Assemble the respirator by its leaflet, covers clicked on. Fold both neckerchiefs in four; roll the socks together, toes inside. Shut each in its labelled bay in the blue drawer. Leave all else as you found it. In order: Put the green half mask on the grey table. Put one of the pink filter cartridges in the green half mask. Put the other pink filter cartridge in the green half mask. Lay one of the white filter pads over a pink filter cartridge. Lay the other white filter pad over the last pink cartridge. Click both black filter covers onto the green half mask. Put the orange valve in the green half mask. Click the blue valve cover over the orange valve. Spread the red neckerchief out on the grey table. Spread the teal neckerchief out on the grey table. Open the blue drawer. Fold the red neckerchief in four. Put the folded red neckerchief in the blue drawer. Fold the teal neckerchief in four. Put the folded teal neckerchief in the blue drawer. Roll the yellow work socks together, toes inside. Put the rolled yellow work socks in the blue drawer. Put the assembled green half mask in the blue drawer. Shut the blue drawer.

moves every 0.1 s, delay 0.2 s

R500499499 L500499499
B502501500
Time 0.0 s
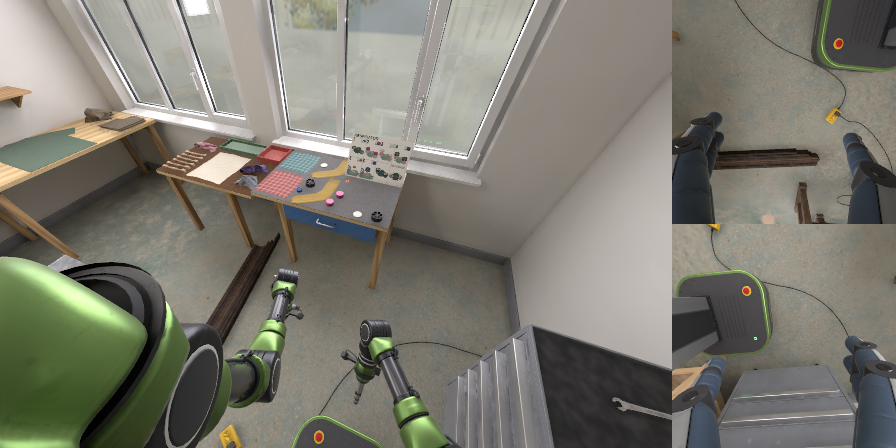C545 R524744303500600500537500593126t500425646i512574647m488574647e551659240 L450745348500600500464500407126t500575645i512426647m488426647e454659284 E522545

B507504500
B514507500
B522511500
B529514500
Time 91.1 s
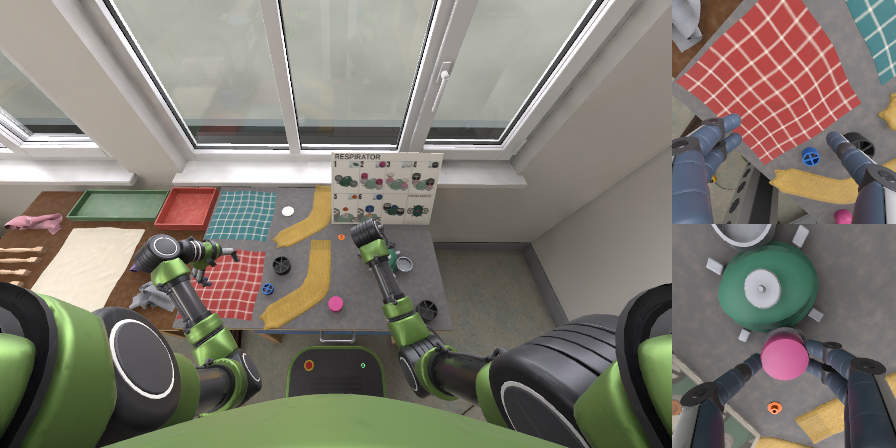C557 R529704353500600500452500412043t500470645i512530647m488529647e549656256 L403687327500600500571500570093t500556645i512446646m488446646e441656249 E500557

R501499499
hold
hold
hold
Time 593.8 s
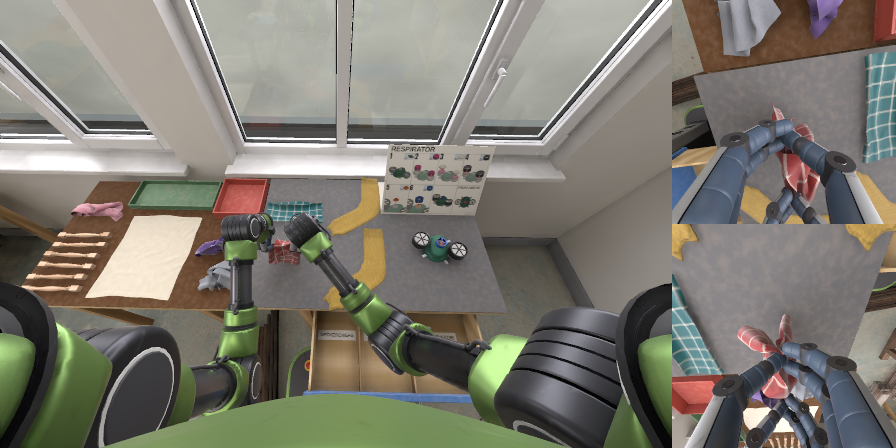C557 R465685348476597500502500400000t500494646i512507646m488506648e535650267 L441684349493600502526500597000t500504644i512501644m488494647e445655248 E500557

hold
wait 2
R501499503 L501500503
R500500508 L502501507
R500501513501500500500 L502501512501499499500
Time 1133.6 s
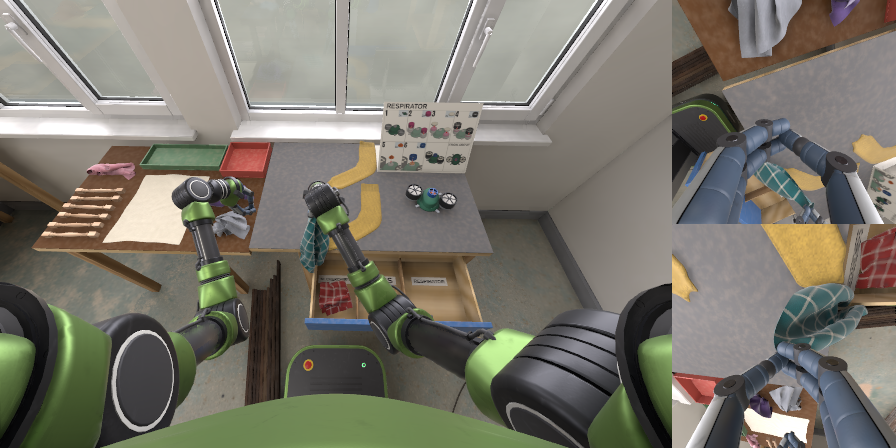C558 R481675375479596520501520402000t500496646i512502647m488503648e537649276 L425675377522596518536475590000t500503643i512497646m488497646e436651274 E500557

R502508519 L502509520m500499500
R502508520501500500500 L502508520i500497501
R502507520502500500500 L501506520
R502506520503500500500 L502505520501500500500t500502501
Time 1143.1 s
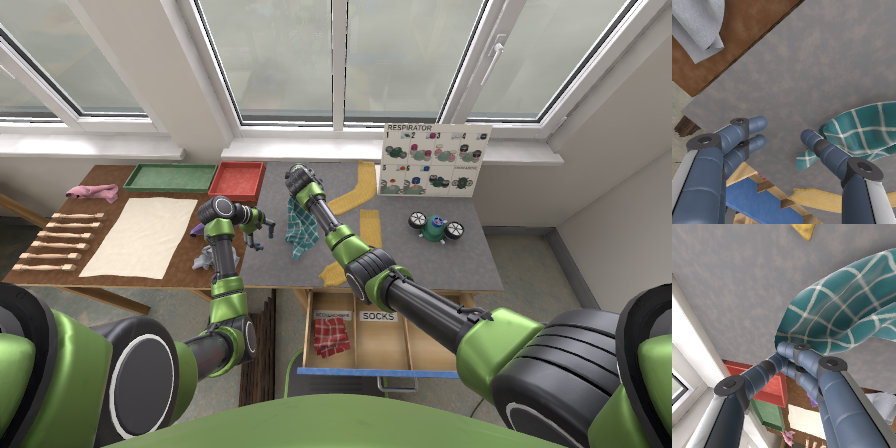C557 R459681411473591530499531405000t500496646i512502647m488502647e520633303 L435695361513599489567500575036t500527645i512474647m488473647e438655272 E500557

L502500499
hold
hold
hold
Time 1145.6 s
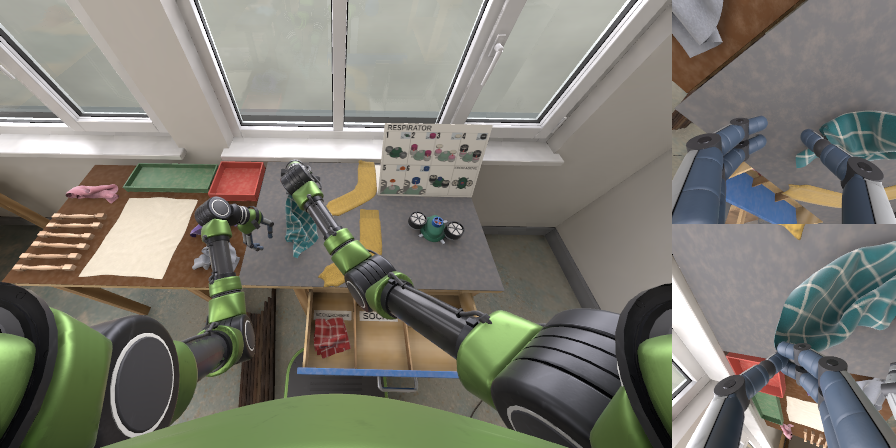C557 R457671405473591530499531405000t500496646i512502647m488502647e521636300 L433694361520597489561497579036t500527645i512474647m488473647e437655272 E500557

R497476485 L494495499500494497500
R497475485 L494495499500494497500
R497475485 L494496498500494496500
R497475485 L494496498499494496500
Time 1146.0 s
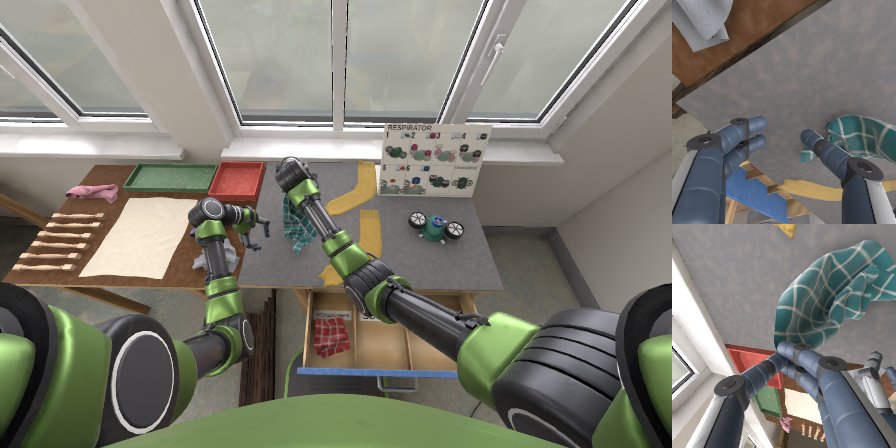C557 R456663400473591530499531405000t500496646i512502647m488502647e520637297 L431693361525596490555495583036t500527645i512474647m488473647e436655271 E500557

R497476484501500500500 L494496498499494496500
R498476484 L494496499499494496500
R498476483 L494496499500494496500
R498476483501500500500 L494496498500494496500
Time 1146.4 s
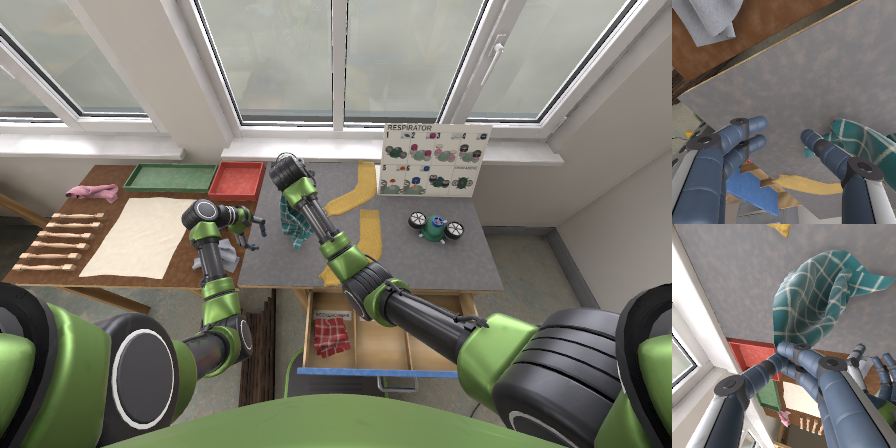C557 R455655395473591531499532405000t500496646i512502647m488502647e519638296 L429692360530595491549493587036t500527645i512474647m488473647e436655271 E500557

R499477483 L494496498500494497500
R499478485501500500500 L495496498499495497500
R499480486 L495496499499496497500
R499484488501500500500 L496496499500496498500
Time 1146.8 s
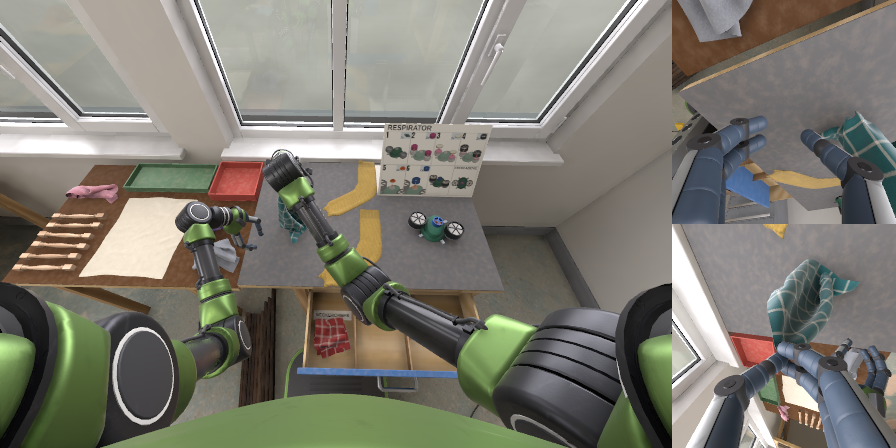C557 R454647390473591532499533406000t500496646i512502647m488502647e518638294 L427691360535593492542492590036t500527645i512474647m488473647e435655271 E500557

R500488491 L497497499500497498500
R500492494
hold
hold
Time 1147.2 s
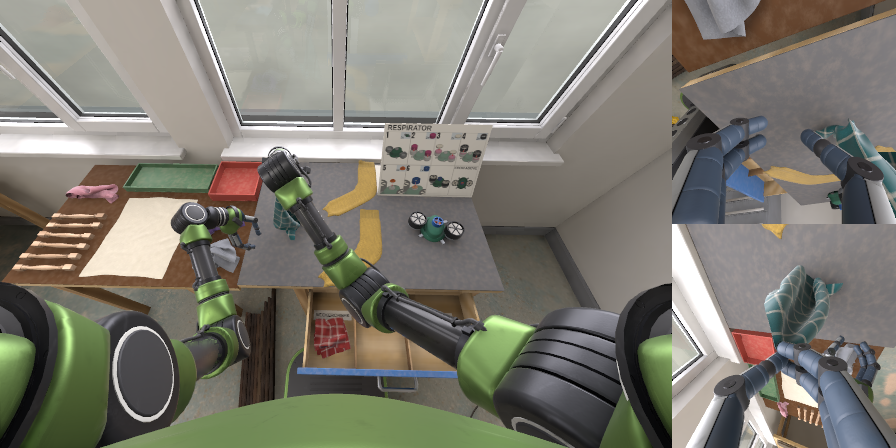C557 R453643387473590533499534406000t500496646i512502647m488502647e518638293 L425690360538592493539491592036t500527645i512474647m488473647e434655271 E500557

hold
hold
hold
hold
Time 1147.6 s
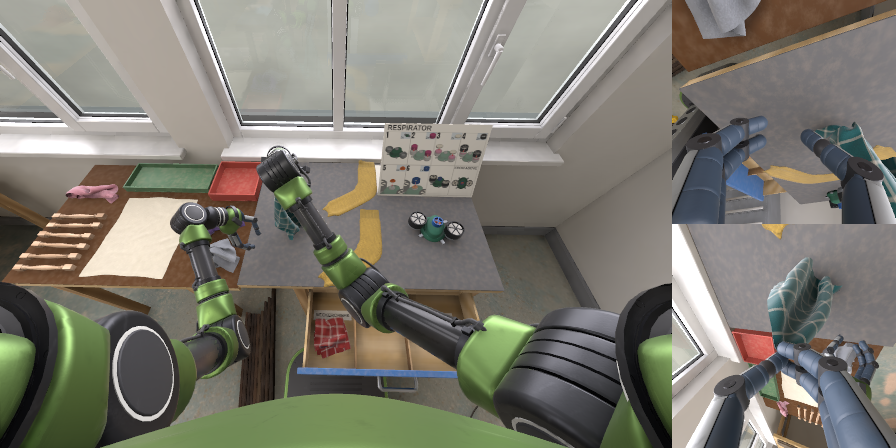C557 R453642387473590533499534406000t500496646i512502647m488502647e517638293 L425690360538592493539491592036t500527645i512474647m488473647e434655271 E500557

hold
hold
hold
hold
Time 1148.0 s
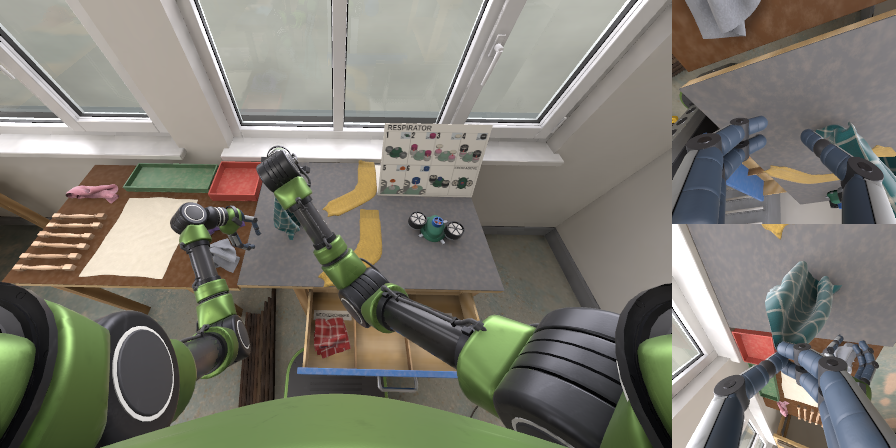C557 R453642387473590533499534406000t500496646i512502647m488502647e517638293 L425690360538592493539491592036t500527645i512474647m488473647e434655271 E500557

hold
hold
hold
hold
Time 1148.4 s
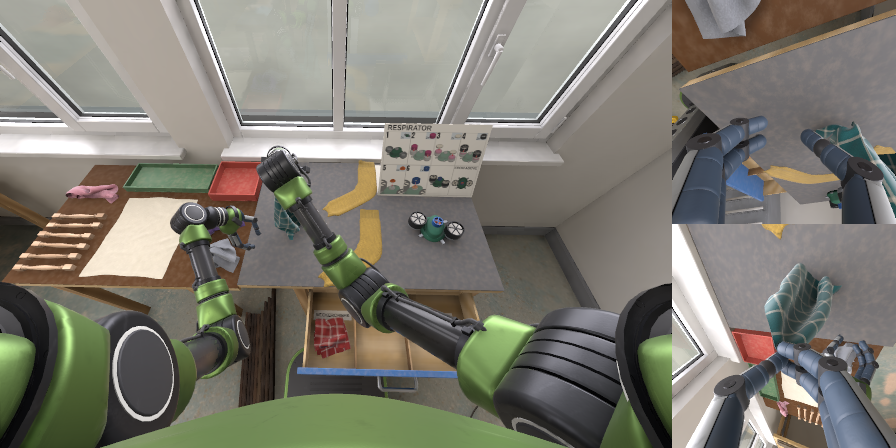C557 R453642387473590533499534406000t500496646i512502647m488502647e517638293 L425690360538592493539491592036t500527645i512474647m488473647e434655271 E500557

hold
hold
hold
hold
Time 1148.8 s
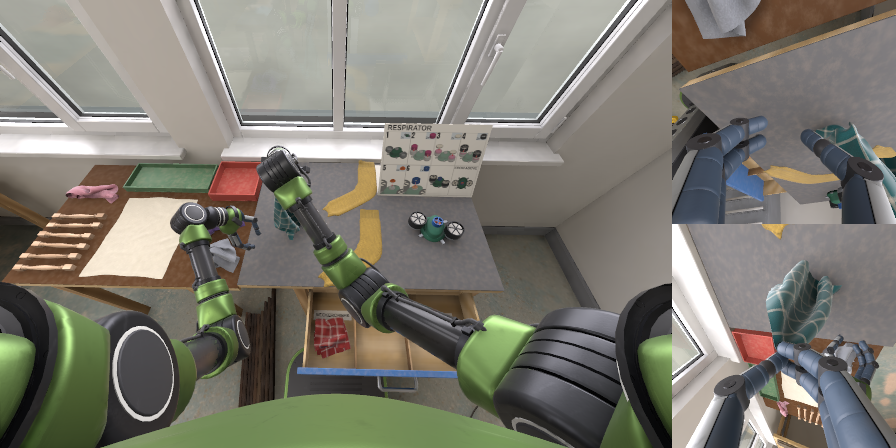C557 R453642387473590533499534406000t500496646i512502647m488502647e517638293 L425690360538592493539491592036t500527645i512474647m488473647e434655271 E500557

hold
hold
hold
hold
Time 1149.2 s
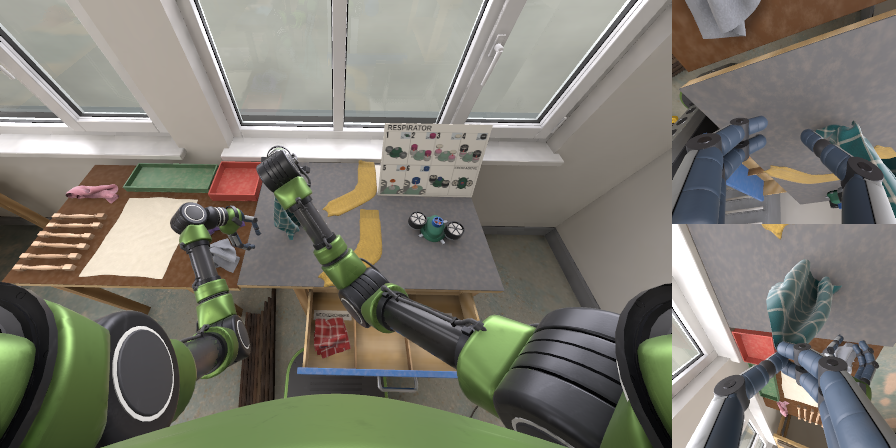C557 R453642387473590533499534406000t500496646i512502647m488502647e517638293 L425690360538592493539491592036t500527645i512474647m488473647e434655271 E500557

hold
hold
hold
hold
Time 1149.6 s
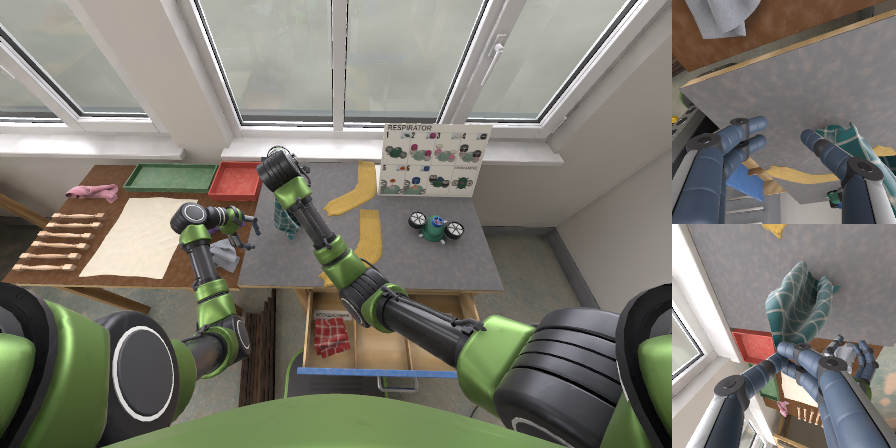C557 R453642387473590533499534406000t500496646i512502647m488502647e517638293 L425690360538592493539491592036t500527645i512474647m488473647e434655271 E500557

hold
hold
hold
R502502495 L501499500
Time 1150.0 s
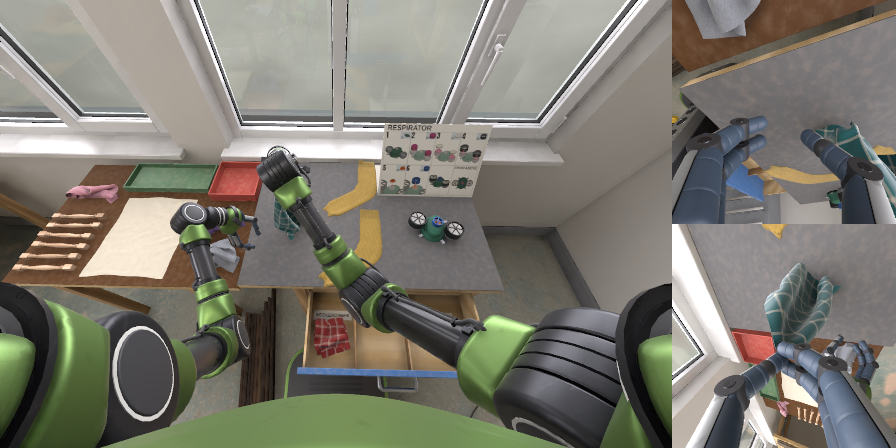C557 R453642387473590533499534406000t500496646i512502647m488502647e517638293 L425690360538592493539491592036t500527645i512474647m488473647e434655271 E500557

R502505492 L501499502500501501500
R502509487499500501500 L501499504500502501500
R502511484498499501500 L501498505501503502500
R502513481497499500500 L501498505501504502500
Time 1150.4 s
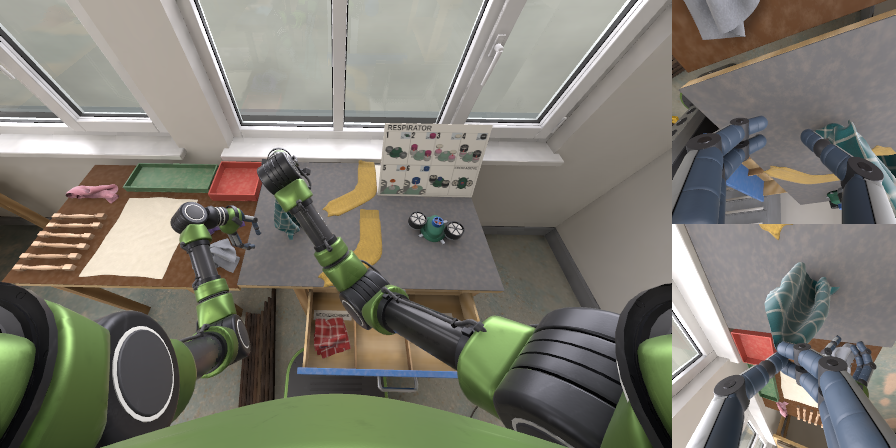C557 R453644385473590533499534406000t500496646i512502647m488502647e518640292 L425690361537593493539491591036t500527645i512474647m488473647e434655272 E500557

R503514480497500500500 L502498506501504502500
R503514480497500500500 L502498506500504502500
R503515480497500500500 L501498506500504502500
R503515480497500500500 L501498506501505501500
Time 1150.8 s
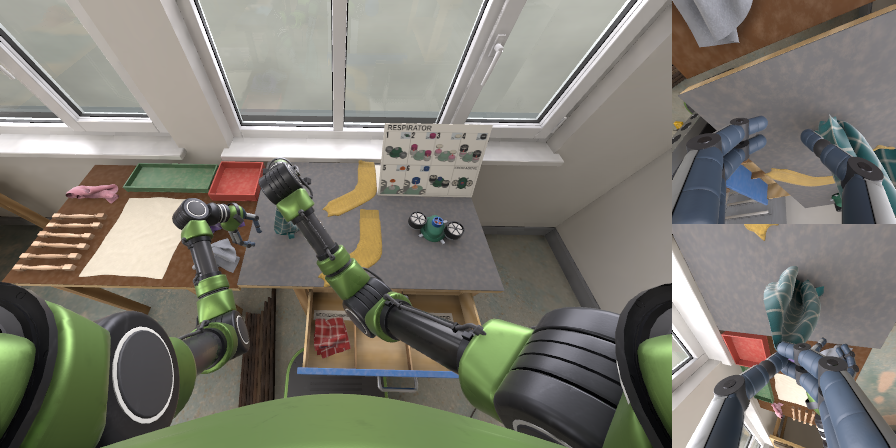C557 R454649378472591530499530405000t500496646i512502647m488502647e520643288 L425690363535593492544491590036t500527645i512474647m488473647e433654274 E500557

R504515480497500500500 L501499507501505501500
R504514480497500500500 L502499507501504502500
R504515480 L502498507501504502500
R504515480497500500500 L502498506501504502500
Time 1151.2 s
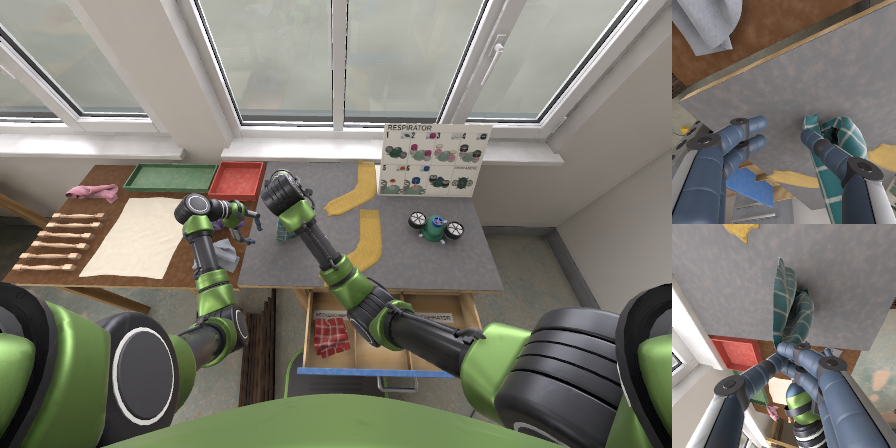C557 R455654372472592526499527404000t500496646i512502647m488502647e523646283 L425689366533594491549492587036t500527645i512474647m488473647e432653277 E500557

R505516481 L501498506501504502500
R504515481497500500500 L501498506500504502500
R504516481497500500500 L501498507500504502500
R504515480497500500500 L501499506500504502500
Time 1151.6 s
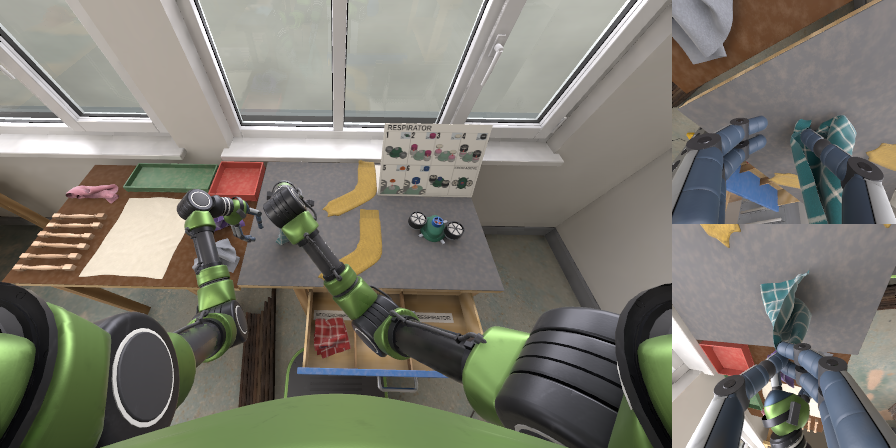C557 R456660366473593524499524403000t500496646i512502647m488502647e526648279 L426689368530595490553492584036t500527645i512474647m488473647e432652280 E500557

R504516480497500501500 L501499506501504502500
R504516481497500501500 L501498506501504502500
R505516481497500501500 L502498507501504502500
R505515481497500501500 L502499507501504502500
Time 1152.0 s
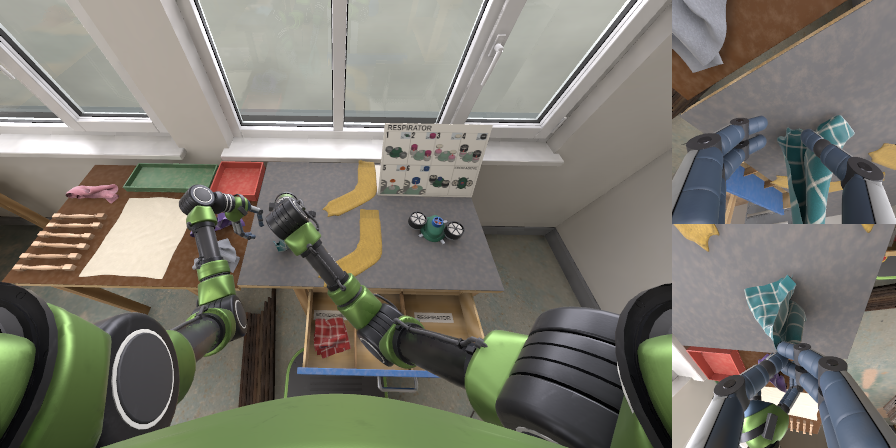C557 R457665359472594520499521402000t500496646i512502647m488502647e529651274 L426689370528595489557493582036t500527645i512474647m488473647e431651283 E500557

R505516481497499501500 L501499507501504502500
R504516481497499501500 L501498506501504501500
R504516481496499501500 L501498506501504501500
R504516481496500501500 L502498506500505502500
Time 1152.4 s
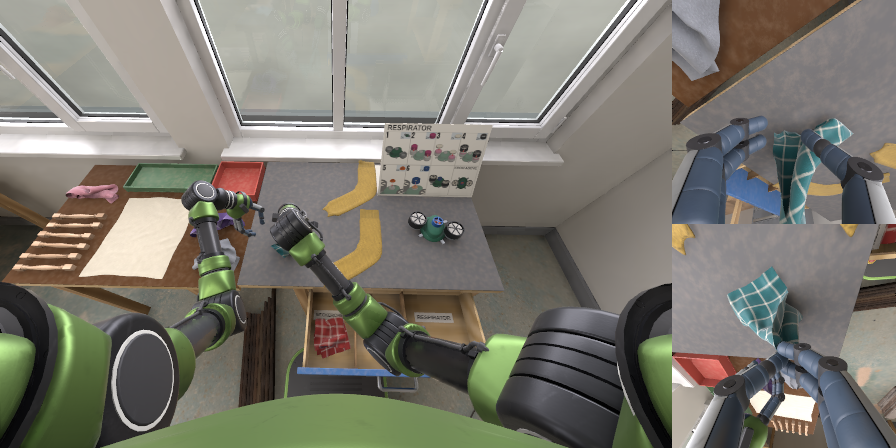C557 R458671353471594517499517402000t500496646i512502647m488502647e533653270 L426689373525596488561494579036t500527645i512474647m488473647e431650286 E500557

R504516481496500501500 L501498506500504502500
R504515483497500501500 L501498506501504502500
R504513485497500501500 L501499505501503501500
R504511487 L502499504501503501500
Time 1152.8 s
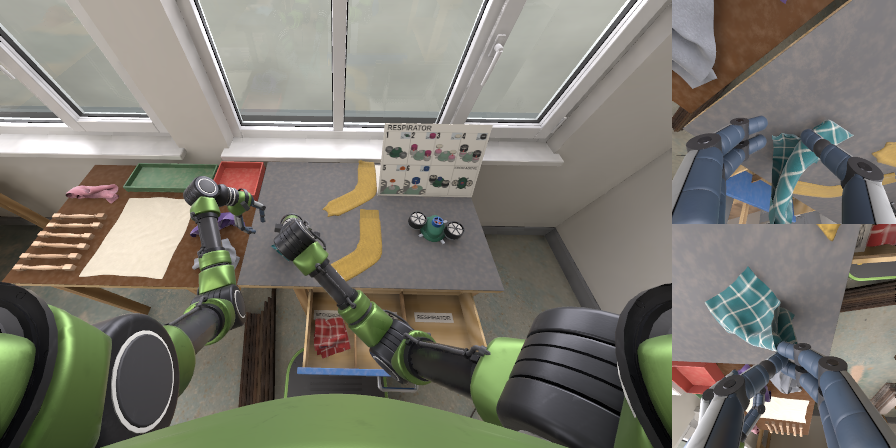C557 R459677347470594513499513401000t500496646i512502647m488502647e536654267 L426689376523597488565494576036t500527645i512474647m488473647e431648288 E500557

R503508490 L501499503
R502505493
L501498500500501501500
hold
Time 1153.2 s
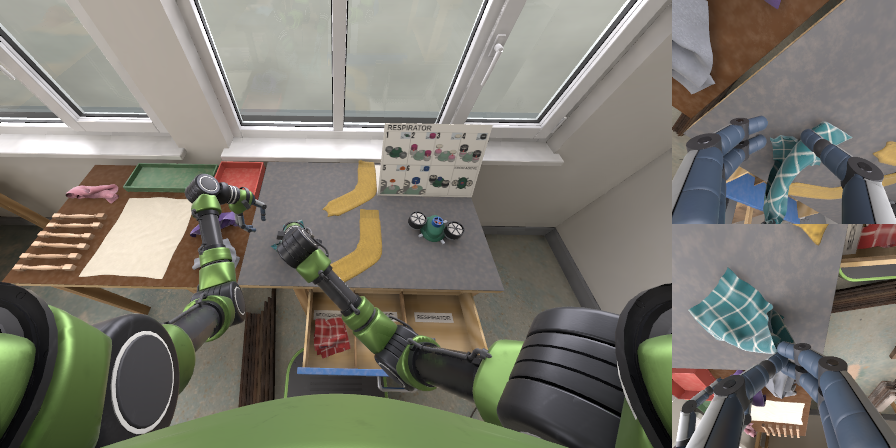C557 R460680343469595511499511401000t500496646i512502647m488502647e538655264 L426689377522597488567494574036t500527645i512474647m488473647e430648290 E500557

hold
hold
R501499499500500501500 L501500498500501500500
L502501497501503501500
R502500498 L504502495501504501500
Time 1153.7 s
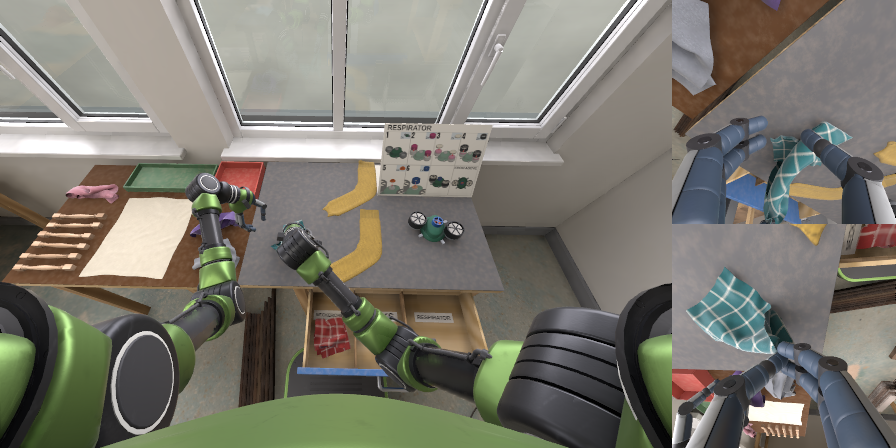C557 R460680343469595511499511401000t500496646i512502647m488502647e538655264 L426688377521597487568495573036t500527645i512474647m488473647e430648290 E500557

L505502494502506502500
R502500498500500501500 L506502494502507502500
R502500498 L506502493502507502500
R502500497 L506502493502507502500
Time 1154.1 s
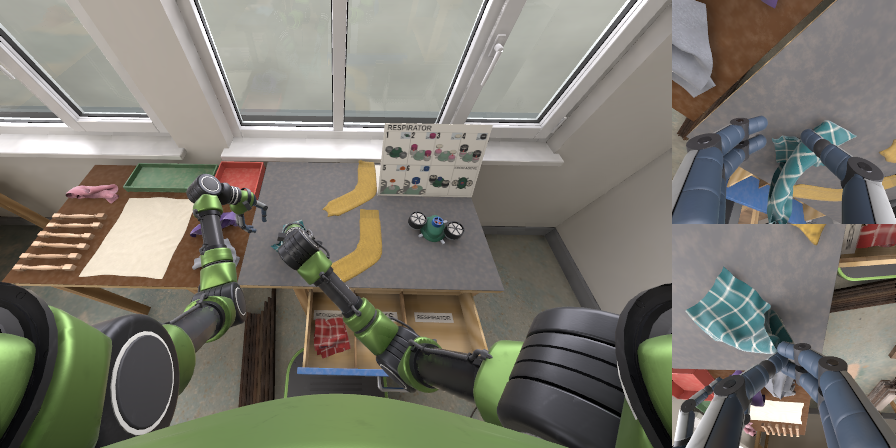C557 R460680343469594511499511401000t500496646i512502647m488502647e539656264 L427689376519597488572495570036t500527645i512474647m488473647e431648289 E500557

R502500497 L506502493502507502500
R502500497500500501500 L506503493502508502500
L506503493502508502500
R503500498 L506503493502507502500
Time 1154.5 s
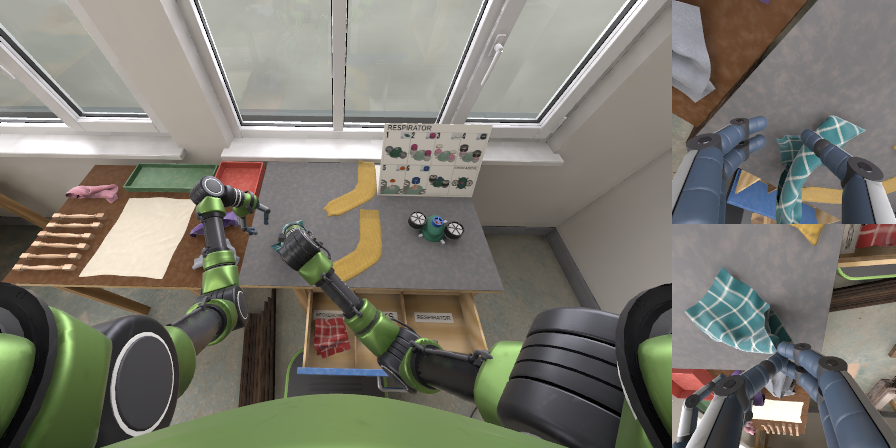C557 R460680342468594511499511401000t500496646i512502647m488502647e539656263 L428690374515598489577495563036t500527645i512474647m488473647e432649287 E500557

R503500498 L506502493502507503500
R502501497499500501500 L506502493502507503500
R502500497 L506502493502508503500
R502500498500500501500 L506503493502508502500
